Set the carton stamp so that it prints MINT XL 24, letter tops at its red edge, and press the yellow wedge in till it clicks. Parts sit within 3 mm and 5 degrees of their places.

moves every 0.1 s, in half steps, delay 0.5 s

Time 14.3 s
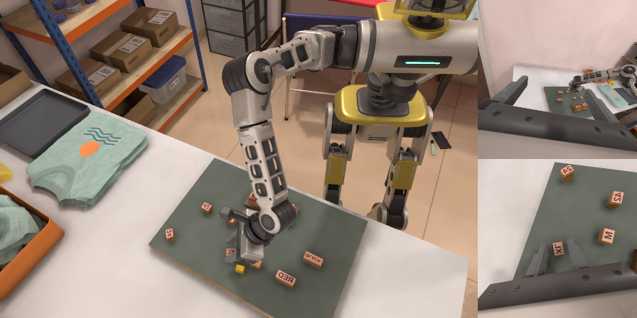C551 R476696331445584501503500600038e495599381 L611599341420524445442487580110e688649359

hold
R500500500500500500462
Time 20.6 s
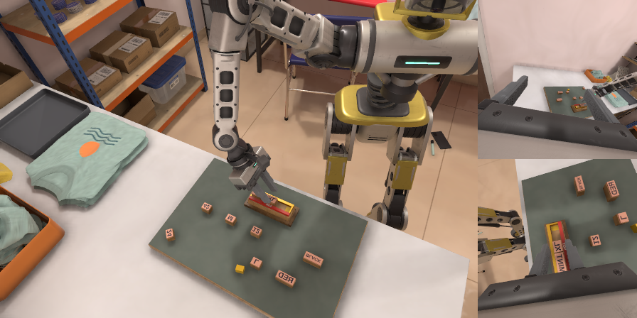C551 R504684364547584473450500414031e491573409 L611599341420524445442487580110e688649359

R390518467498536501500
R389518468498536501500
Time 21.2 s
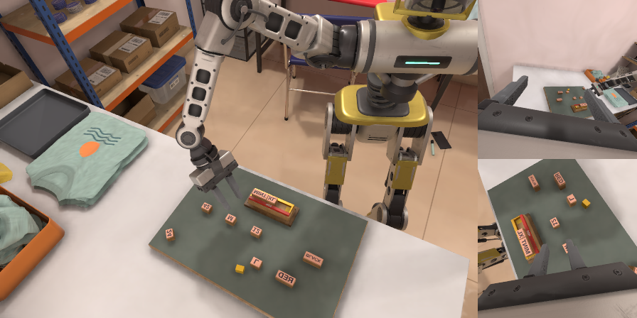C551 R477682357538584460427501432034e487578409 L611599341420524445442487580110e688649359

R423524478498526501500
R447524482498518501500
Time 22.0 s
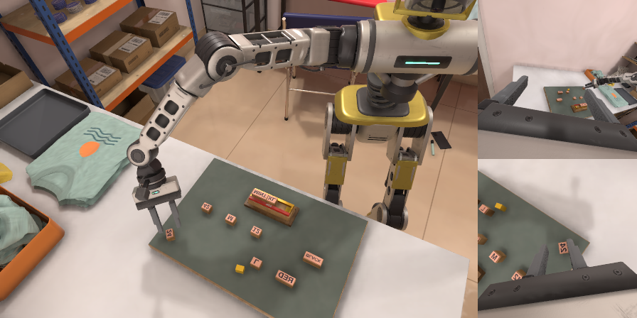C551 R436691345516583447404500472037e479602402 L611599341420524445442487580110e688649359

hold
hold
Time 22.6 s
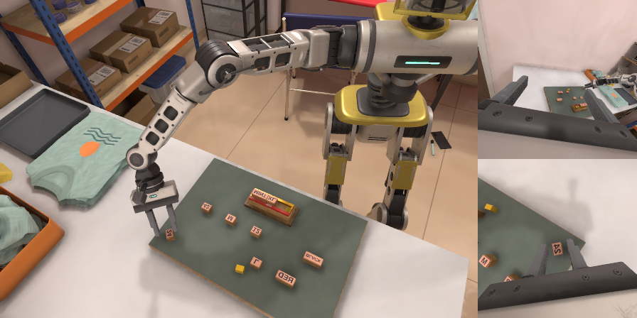C551 R434693345514583446403500475037e478605401 L611599341420524445442487580110e688649359

R504520502e495512504
R501512502e494508509
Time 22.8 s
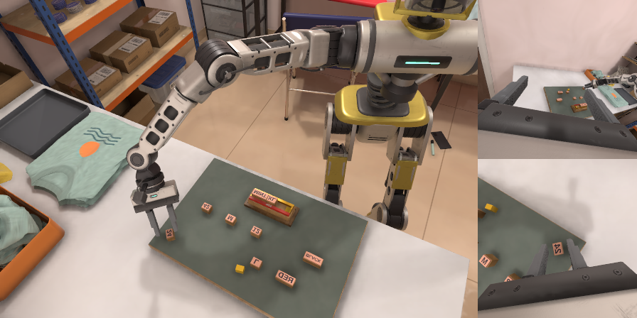C551 R434693345514583446403500475037e478605401 L611599341420524445442487580110e688649359

hold
hold
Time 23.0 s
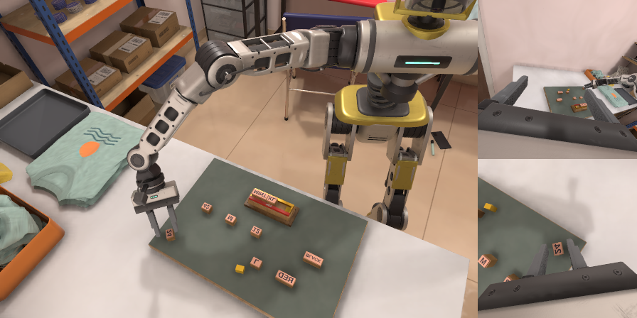C551 R434694345514583446403500474037e478605401 L611599341420524445442487580110e688649359

R500500500500500500463
hold
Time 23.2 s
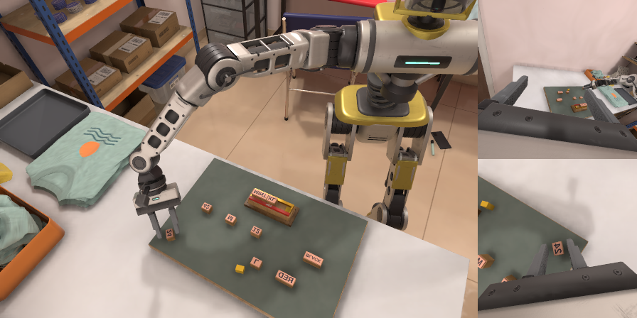C551 R435697345514583446403500475037e478607401 L611599341420524445442487580110e688649359

R500500500
hold
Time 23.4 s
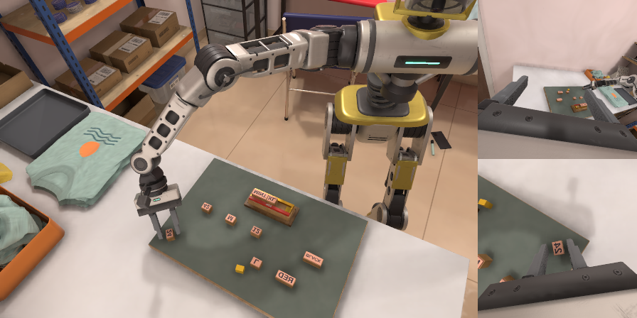C551 R435698345514583446403500475037e477608402 L611599341420524445442487580110e688649359

hold
hold
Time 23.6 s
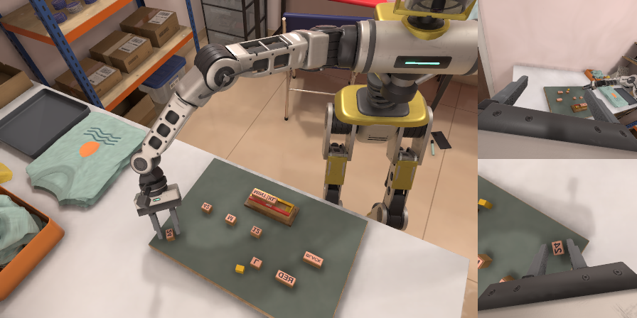C551 R435698345514583446403500475037e477608402 L611599341420524445442487580110e688649359

R500490500
R502478499
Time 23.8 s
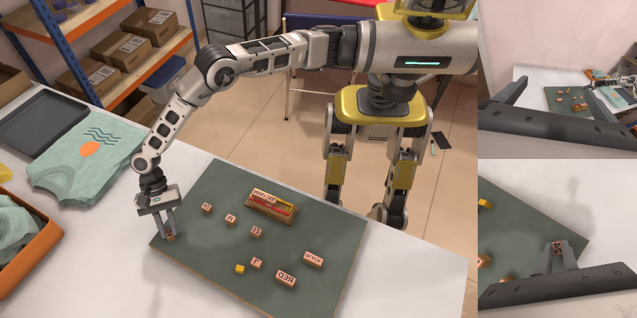C551 R435698345514583446403500475019e477608402 L611599341420524445442487580110e688649359

R506460501
R511448502502498499500
R528446504502492499500
R549452508500486500500
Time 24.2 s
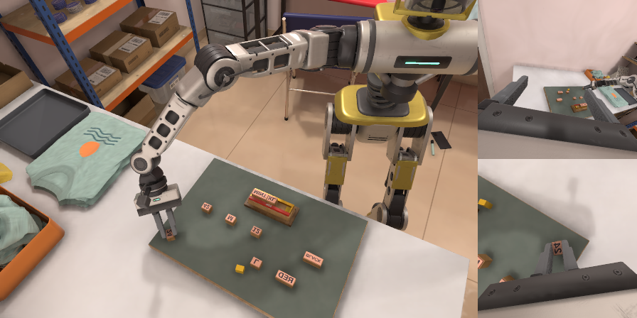C551 R435698345514583446403500475019e477608402 L611599341420524445442487580110e688649359

R572468513500478500500
R589482516500474500500
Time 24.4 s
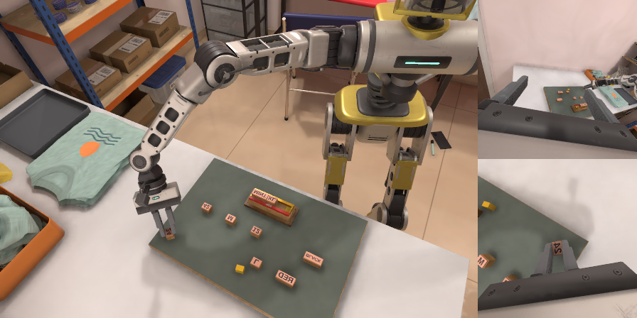C551 R435695345514583446403500475019e477606402 L611599341420524445442487580110e688649359

R600490517500470500500e516452521
R604492519502470499500e516458521
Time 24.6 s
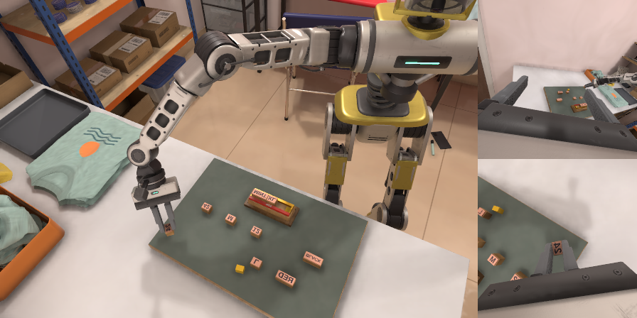C551 R437688345515583447404500473019e478601403 L611599341420524445442487580110e688649359

R604494519502470499500e518462514
R603494520500468500500
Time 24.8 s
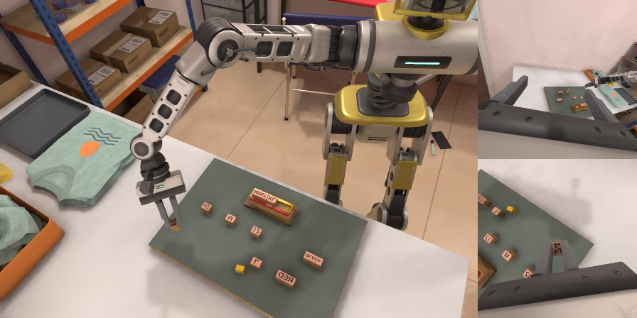C551 R443684346518583447405500468019e480594404 L611599341420524445442487580110e688649359

R603492520500468500500
R603494520500470497500
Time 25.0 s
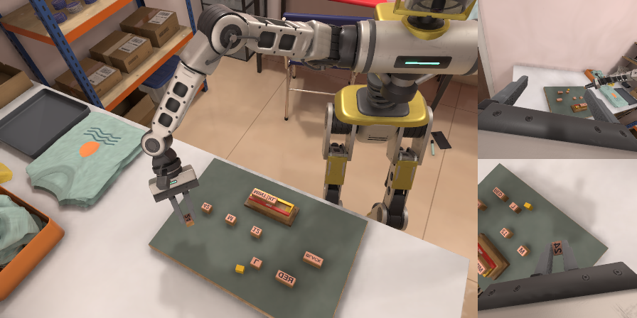C551 R453682348523583449409499458019e482588406 L611599341420524445442487580110e688649359

R603494518500470497500
R602494519500470500500
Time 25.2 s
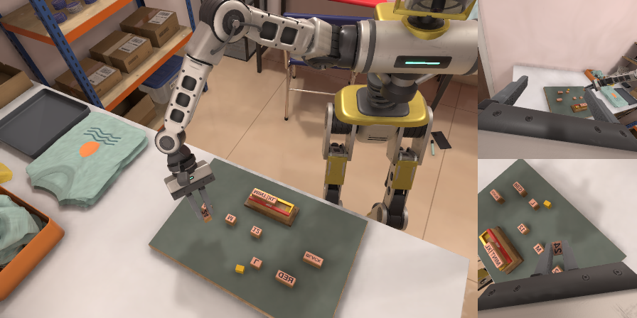C551 R465681350529583453415500448019e484583409 L611599341420524445442487580110e688649359

R597496520500472500500
R590498517500474500500
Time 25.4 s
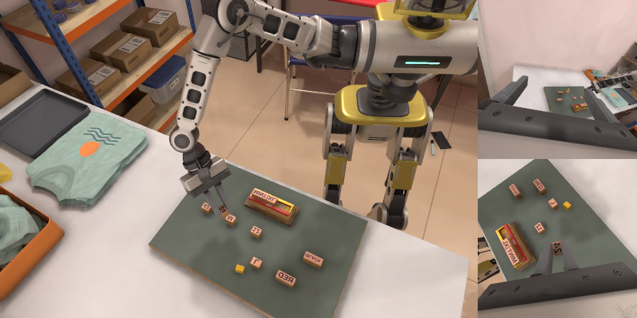C551 R476681353534583456422499438019e486579410 L611599341420524445442487580110e688649359

R571510514502478499500
R548520511502484499500
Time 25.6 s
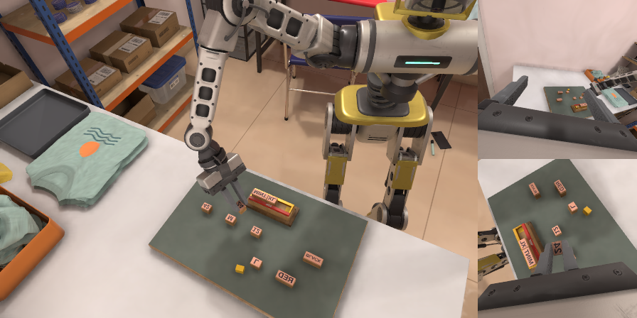C551 R487680355539583461429500430019e488576410 L611599341420524445442487580110e688649359

R526526505e482520496
R511528502499498498500e477524500
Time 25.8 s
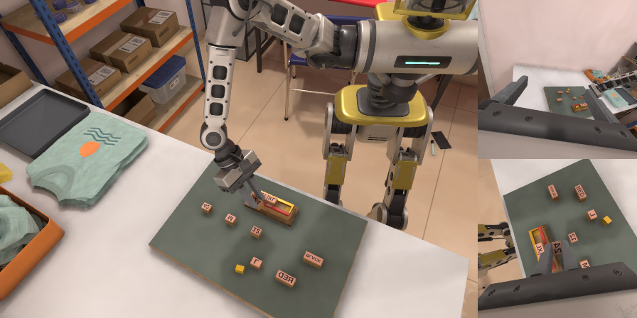C551 R499679357543583465437500422019e491573410 L611599341420524445442487580110e688649359

R501524502
R498516501
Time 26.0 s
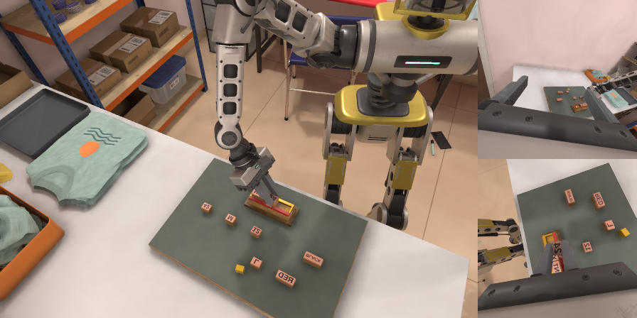C551 R508680359546583469445500416019e493571410 L611599341420524445442487580110e688649359

R499506498
hold
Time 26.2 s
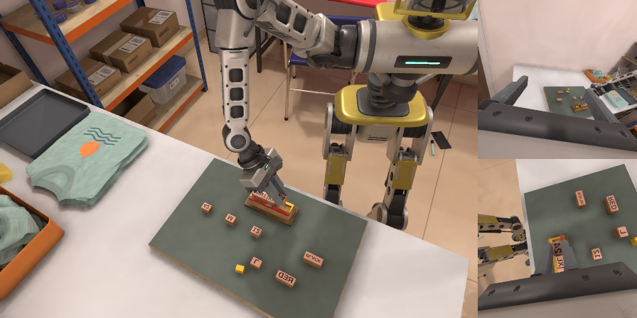C551 R512682360548583472449500414019e493572408 L611599341420524445442487580110e688649359

R500500500
hold
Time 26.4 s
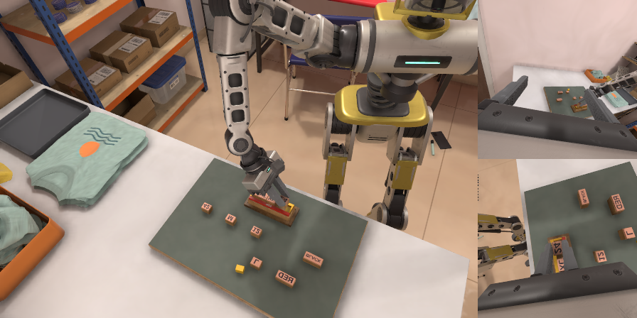C551 R513685360548583472450500414019e491575408 L611599341420524445442487580110e688649359

hold
hold
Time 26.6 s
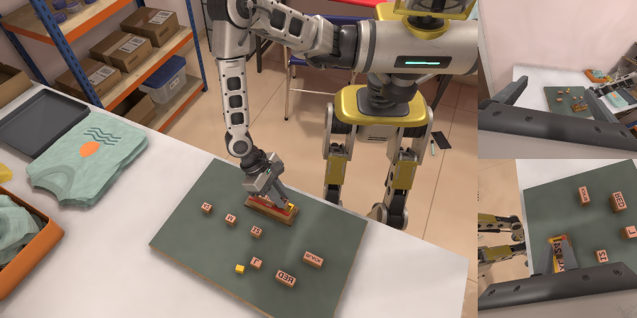C551 R513687360548583472450500414019e490576407 L611599341420524445442487580110e688649359

hold
R498502501
R497504502
R495508504498498501500
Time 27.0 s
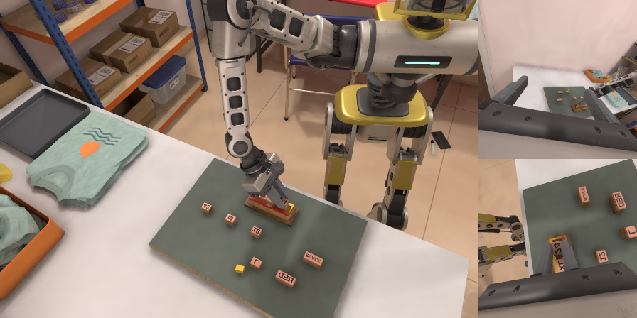C551 R513687360548583472450500414019e489576407 L611599341420524445442487580110e688649359

R494510505
R495512504
R497512502
R497510500
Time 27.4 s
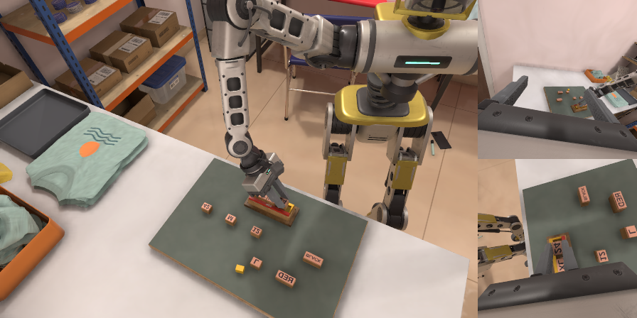C551 R513687360548583472449500414019e489576407 L611599341420524445442487580110e688649359

R497506500
R498504501
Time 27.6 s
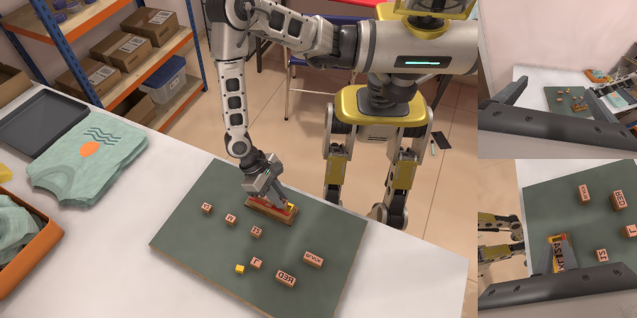C551 R512688360548583472450499413019e489577407 L611599341420524445442487580110e688649359

hold
hold
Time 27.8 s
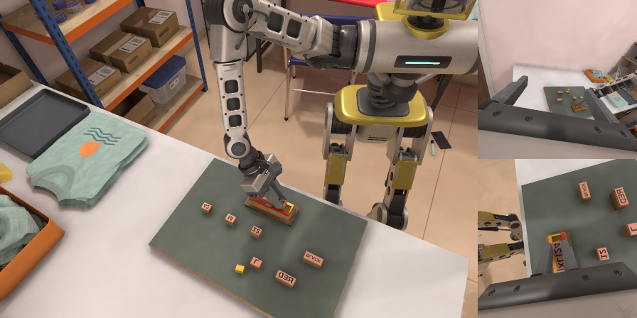C551 R512689361548583472450499413019e488578407 L611599341420524445442487580110e688649359

R498502501501500502512
hold
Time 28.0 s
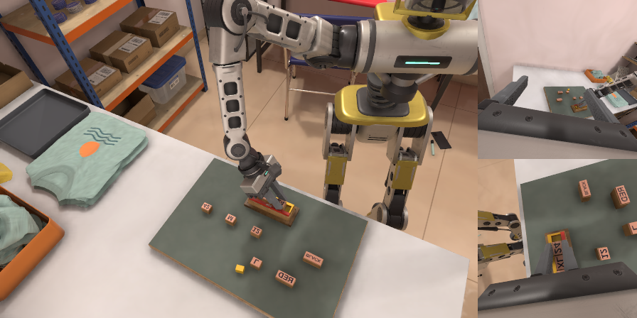C551 R511690361548583472450500413019e487579407 L611599341420524445442487580110e688649359

R500500500
hold
R500496500
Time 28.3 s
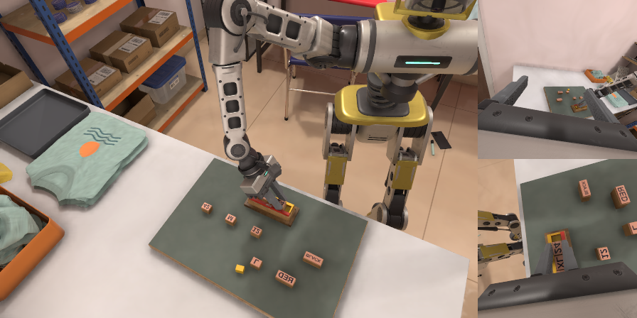C551 R511690361548583472450499413019e487580407 L611599341420524445442487580110e688649359

R498488501
R496478501
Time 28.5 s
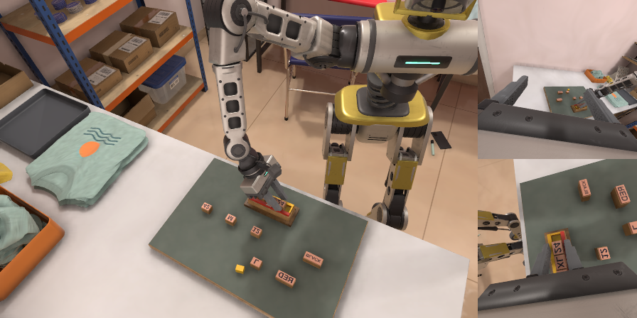C551 R511691361548583472450499413031e487579407 L611599341420524445442487580110e688649359

R490466500500504497500
R483462490500514497500
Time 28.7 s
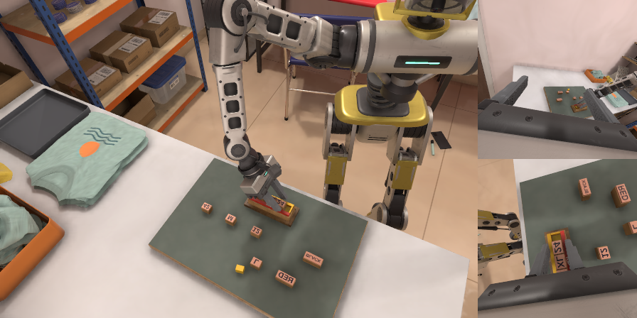C551 R511691361548583472450499413031e487579407 L611599341420524445442487580110e688649359

R475468474499526498500
R467484452499542498503
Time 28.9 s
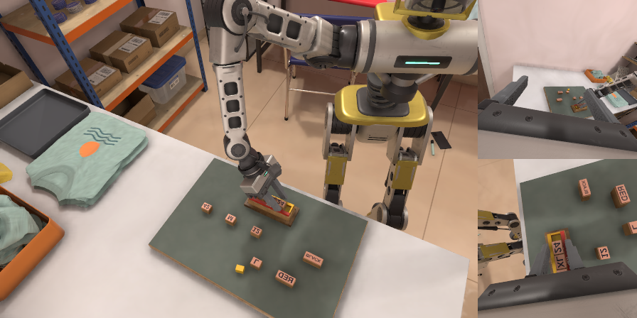C551 R511690361548583472450499413031e487579407 L611599341420524445442487580110e688649359

R456500431499560498500
R449512418498572497500
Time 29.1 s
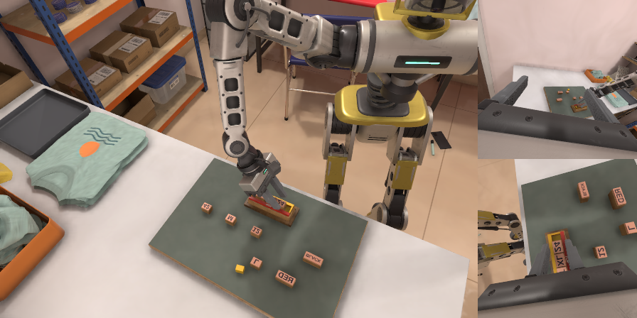C551 R511687361548583472450500413031e489577408 L611599341420524445442487580110e688649359

R445520414496576498500
R441522412496578498503
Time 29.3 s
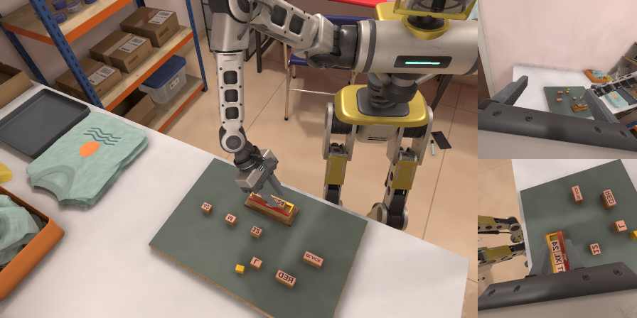C551 R508683359546583469444500417031e490574409 L611599341420524445442487580110e688649359

R441522414497580500500
R446522421496574501500e448590507
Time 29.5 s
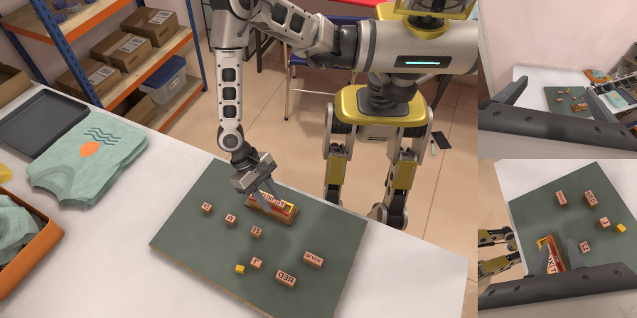C551 R504682353540582460430500429034e491573410 L611599341420524445442487580110e688649359

R450524433496566501500e462586493
R456522448496554501500
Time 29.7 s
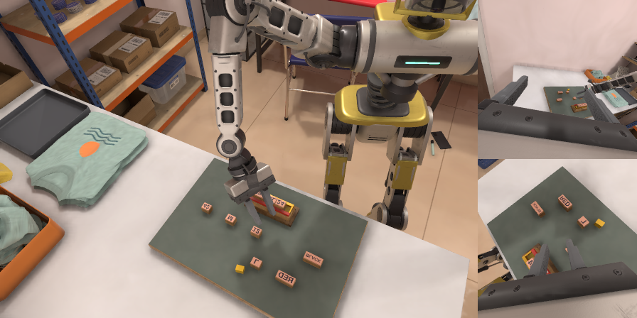C551 R499683344529582450413500451034e489576409 L611599341420524445442487580110e688649359

R471524464497536500500
R484520479498520501500
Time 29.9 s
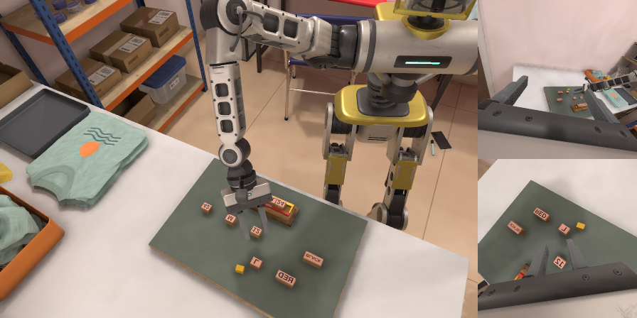C551 R492686334514581443402501478037e485581409 L611599341420524445442487580110e688649359

R494516492
R499508498
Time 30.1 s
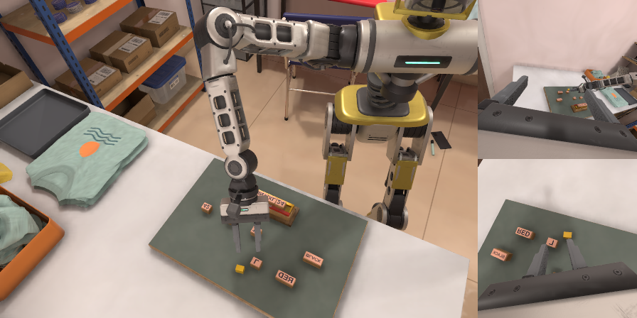C551 R487688326498580440400500504037e479590409 L611599341420524445442487580110e688649359

hold
R500502500
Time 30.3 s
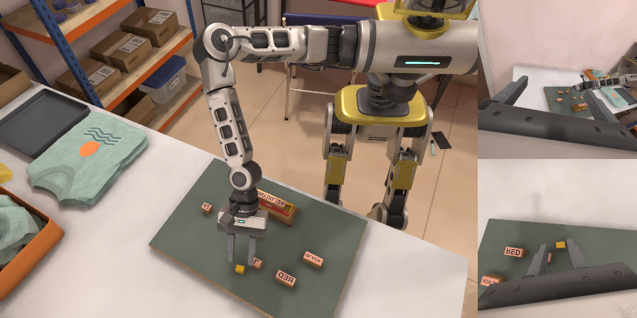C551 R483691321487580441403501522037e477598407 L611599341420524445442487580110e688649359

hold
hold
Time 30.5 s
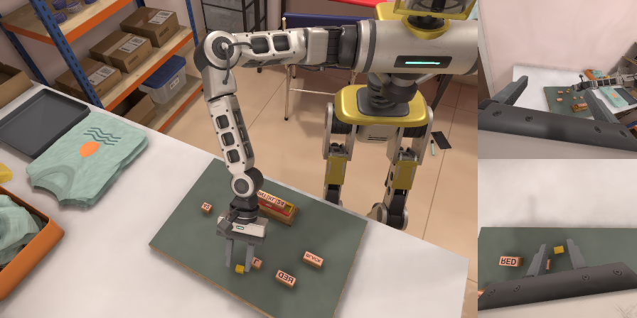C551 R482693320483580442404500528037e478601404 L611599341420524445442487580110e688649359

hold
R500506500
